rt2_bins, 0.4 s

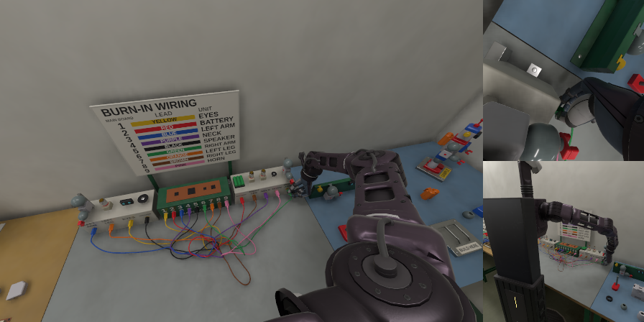R 410 -443 50, 25 69 -68, -39 -57 -72, 4, tips 11 31 104, 20 47 106, 4 49 105, -8 36 47, -18 35 43. Base. Head -28 46. Camera 120 -42 714, 61 -33 -72, -47 -88 0

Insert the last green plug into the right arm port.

0 136 129 129 128 128 128 255 128 128 128 128 128 128 127 127 127 128 128 128 128 128 128 128 128 128 128 128
